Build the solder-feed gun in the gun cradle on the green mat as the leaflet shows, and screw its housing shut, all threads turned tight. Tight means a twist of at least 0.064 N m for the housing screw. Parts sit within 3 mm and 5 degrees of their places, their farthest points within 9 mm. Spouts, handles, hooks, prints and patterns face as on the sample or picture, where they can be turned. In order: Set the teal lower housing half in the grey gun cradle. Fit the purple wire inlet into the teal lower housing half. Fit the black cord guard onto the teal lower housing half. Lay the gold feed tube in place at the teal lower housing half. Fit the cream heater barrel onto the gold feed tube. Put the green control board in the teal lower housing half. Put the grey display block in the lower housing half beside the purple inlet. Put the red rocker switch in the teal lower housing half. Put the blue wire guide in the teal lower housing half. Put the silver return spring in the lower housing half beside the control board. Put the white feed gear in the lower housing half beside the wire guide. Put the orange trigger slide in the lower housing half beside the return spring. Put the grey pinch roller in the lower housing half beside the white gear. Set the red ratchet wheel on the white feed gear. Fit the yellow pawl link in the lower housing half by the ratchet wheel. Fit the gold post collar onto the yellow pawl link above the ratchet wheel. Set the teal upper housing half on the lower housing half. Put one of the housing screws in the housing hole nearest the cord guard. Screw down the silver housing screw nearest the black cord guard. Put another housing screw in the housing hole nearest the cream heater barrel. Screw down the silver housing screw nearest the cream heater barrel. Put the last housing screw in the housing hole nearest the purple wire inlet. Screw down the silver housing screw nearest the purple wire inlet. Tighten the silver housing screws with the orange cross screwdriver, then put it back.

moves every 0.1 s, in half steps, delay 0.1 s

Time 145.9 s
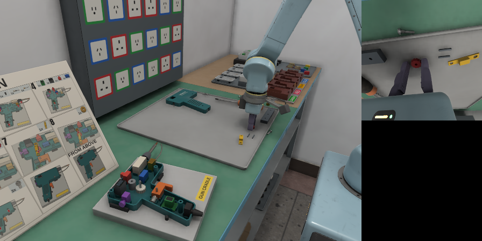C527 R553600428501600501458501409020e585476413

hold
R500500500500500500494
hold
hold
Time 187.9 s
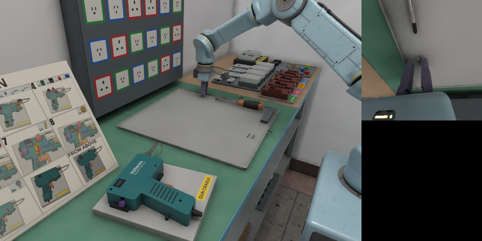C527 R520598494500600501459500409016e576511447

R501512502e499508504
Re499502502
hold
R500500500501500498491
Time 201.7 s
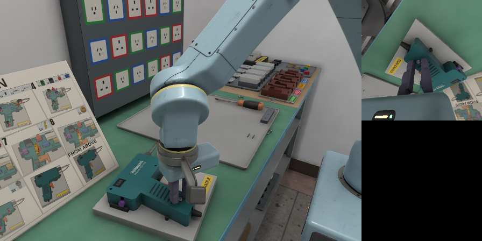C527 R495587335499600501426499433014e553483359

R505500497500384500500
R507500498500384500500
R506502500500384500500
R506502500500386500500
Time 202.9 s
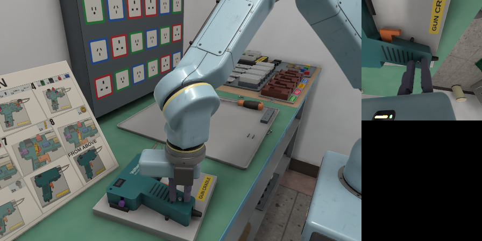C527 R498587337499600501599501515014e547488381

R497500505500394500500
R497500505501396498500e485524540
R497500505501398498500
R495502503500398500500
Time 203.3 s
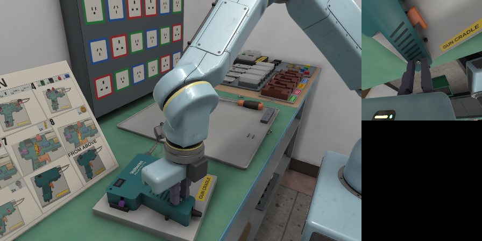C527 R497587338499600501559500580014e545493389

R496502499500396500500e479540546
R494502498501396498500e465570569
R493502502501410498500e466576567
R496500499500446500500
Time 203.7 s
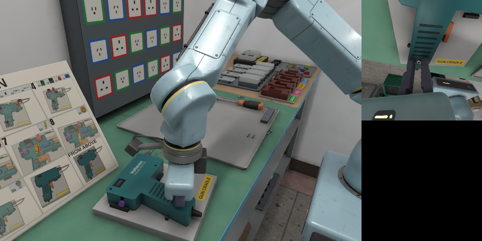C527 R496588338499600501487499599014e539505401

hold
hold
hold
R501502498
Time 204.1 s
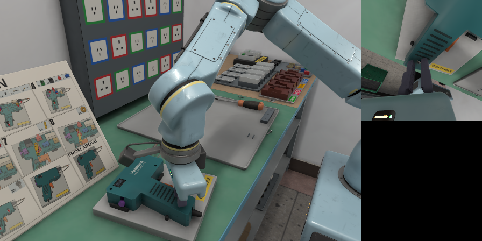C527 R496588338498600501473498596014e538506402

R501504496500500500486
hold
hold
hold
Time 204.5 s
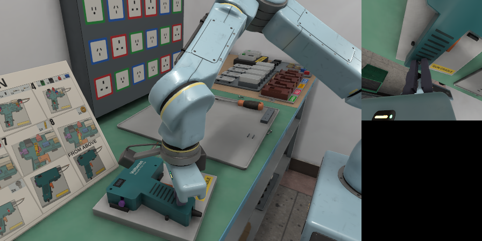C527 R496588338498600501473498596007e538506401

hold
hold
R500500500500504500500
R500500500498520499500
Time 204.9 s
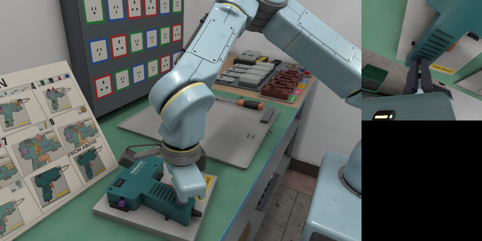C527 R496588338498600501474498596007e538506401

R502500501499540498500
R502500499499568498500e514466471
R504502499500596500500e530430433
R504502499502606501500e537422415
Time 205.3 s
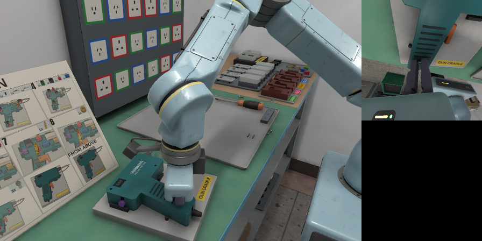C527 R496588338499600500522500597007e541498395

R502500499502606501500
R502500499502606501500
R502500499500608500500
R501500496500610500500
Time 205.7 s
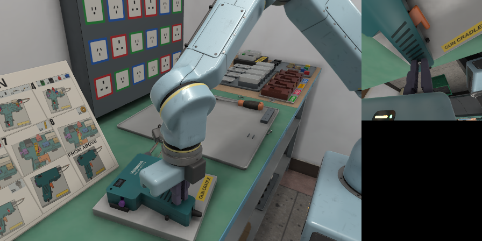C527 R497588337500600500585500552007e546490384

R501500496502608501500
R499500496502610501500
R499500496502610501500
R499500498500610500500
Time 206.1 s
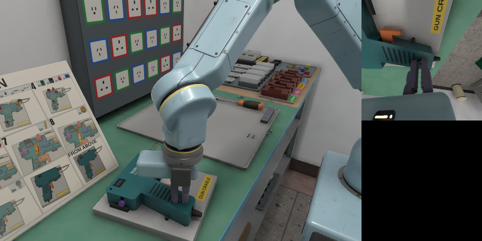C527 R497588336500600500593501463007e548487377

R497500497500614500500
R497500497502612501500
R497500497502612501500
R496500499500612500500
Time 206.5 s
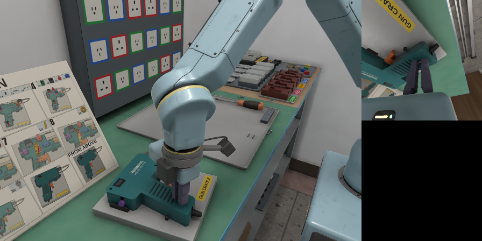C527 R497588336499600500545501411007e550484369

R494500498500614500500
R494500500500616500500
R496500501500614500500
R495500503502612501500
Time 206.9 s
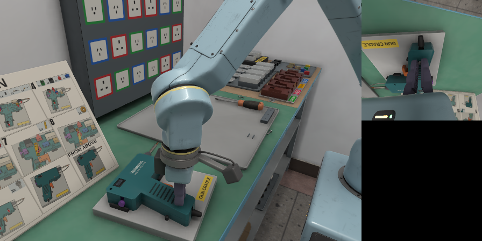C527 R496588336499600500453500412007e552483361

R495500503502612501500
R495500503500614500500
R497500505500612500500
R497500505500614500500
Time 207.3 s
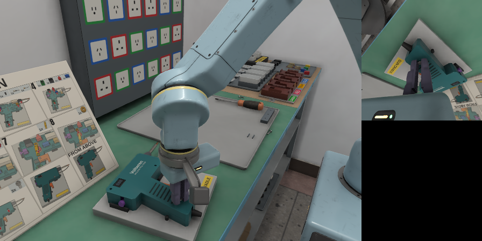C527 R496588336500600500403500477007e554483353

R498500506500614500500e508500471
R499500504499612502500
R499502504501612502500
R499500504502594501500
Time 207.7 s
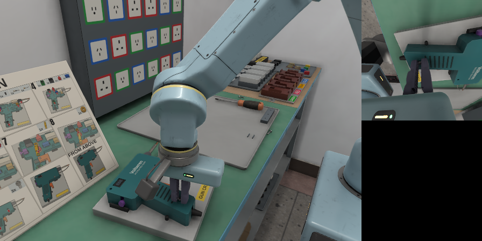C527 R496588337499600500417499556007e556483345

R499500504500570500500
R499500502499540502500
R499502502499516502500
R499500502500504500500
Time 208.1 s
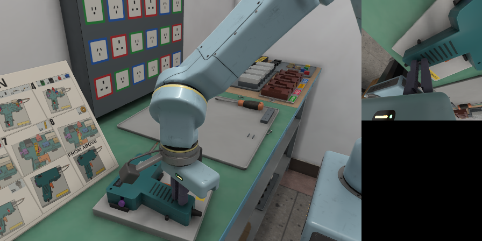C527 R496588337499600500434499575007e557483342

hold
hold
R498502499500498500510
R498502499500498500507
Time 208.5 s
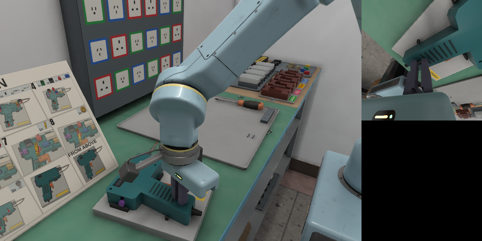C527 R496588337499600500435500576011e557483342

hold
hold
R500500500500488500500
R498498501500448500500
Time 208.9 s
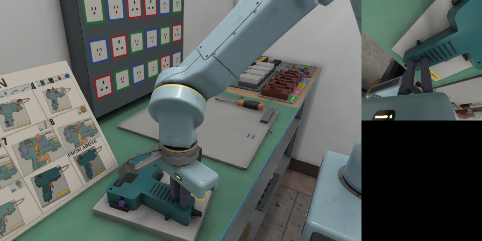C527 R495588337499600500428500570014e557483342

R494496500500408500500
R494496498500392500500
R498498493502390501500
R500500494502390501500
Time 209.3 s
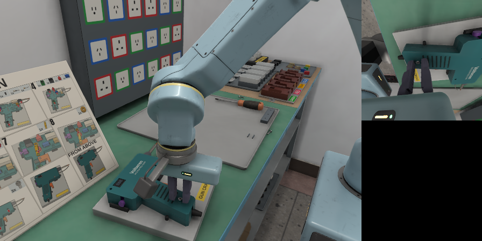C527 R495587336499600501400499498014e555483349

R502500494501390498500
R503500495501386498500
R503500495500388500500
R505500495500388500500
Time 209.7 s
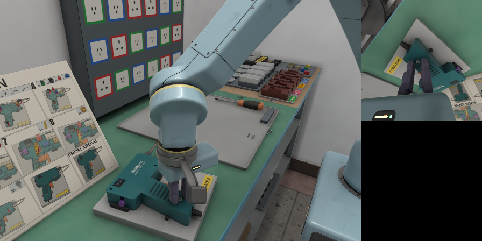C527 R495587335499600501427500431014e553483356

R505500497500388500500e489502541
R507500498500388500500
R506502500500388500500
R507502498500390500500
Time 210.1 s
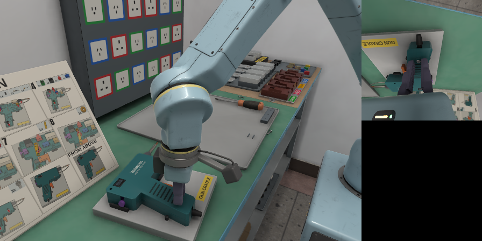C527 R496587335499600500502500400014e551483365

R506500502500390500500
R505500503502388501500
R505500503502388501500
R505500503501390498500
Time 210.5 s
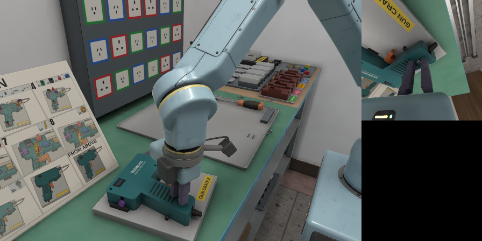C527 R498587336499600501582502442014e550485372

R504500507501388498500
R502500507500388500500
R500500506500388500500
R498500506500392500500
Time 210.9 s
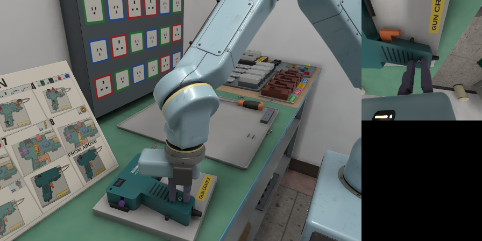C527 R498587337499600501599501512014e548487379

R497500505500394500500
R497500505500394500500
R495502505501394498500
R495500505501392498500
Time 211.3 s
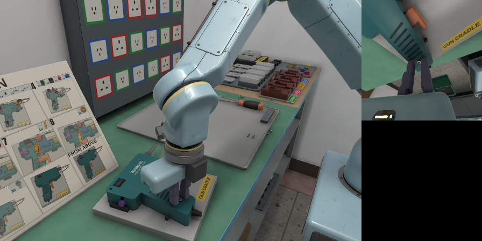C527 R497588338499600501561500579014e546491386

R495500503500392500500e481534547
R496502501500392500500e471558569
R494504498501392498500e464578575
R494500498501426498500e475558549
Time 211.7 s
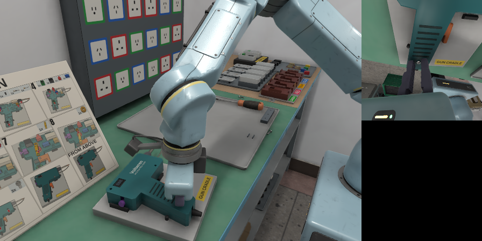C527 R496588338499600501486499599014e540502398

R496500499500470500500
hold
hold
R502500499
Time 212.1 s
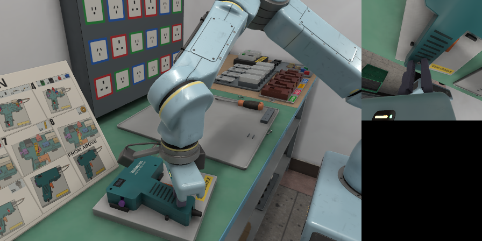C527 R495588338499600501473498596014e539505400

R503500495500500500486
hold
hold
hold
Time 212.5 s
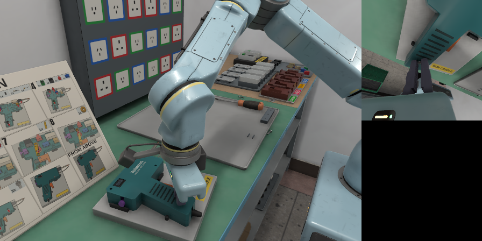C527 R496588338498600501473498596007e539505400

hold
hold
R500502500498504499500
R502502501498520499500
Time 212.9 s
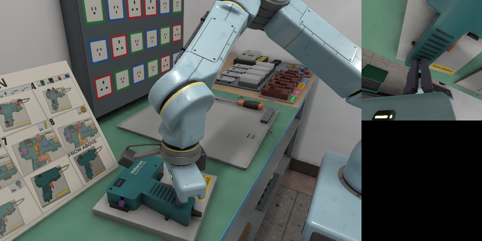C527 R496588338499600501476499597007e539505400

R502502501498540499500
R504502499501572498500e515464467
R504502499501596498500e528434433
R504502499500608500500e533432424
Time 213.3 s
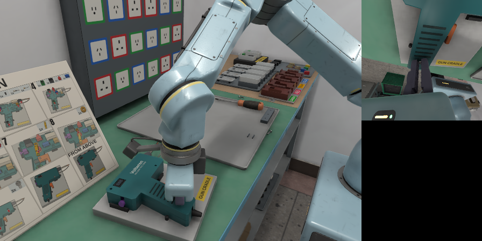C527 R497588337500600500531500595007e542498394

R504502499500608500500
R502502499502608501500
R502502499502608501500
R502502499502608501500
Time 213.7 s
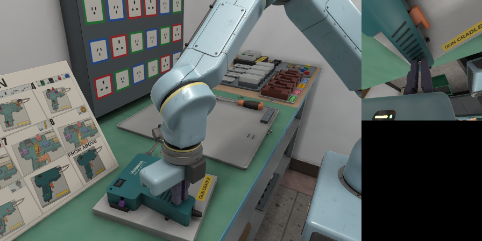C527 R497588337499600500585501552007e546490384

R501502496500610500500
R501502496500610500500
R501502496500610500500
R499502498500608500500
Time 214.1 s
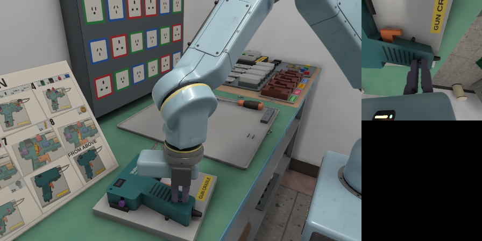C527 R497588336499600500596501473007e548487377

R499502498501608498500
R497502497501612498500
R497502497500612500500
R496502499500612500500e506494469
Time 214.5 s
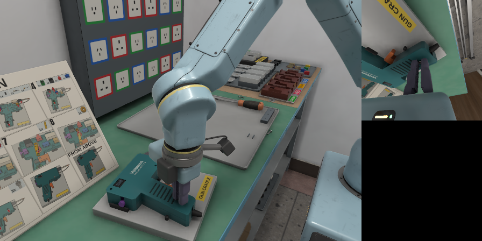C527 R497588336499600500536500407006e550484369

R496502499501610498500
R496502501501612498500
R496502501500608500500
R496502501500612500500
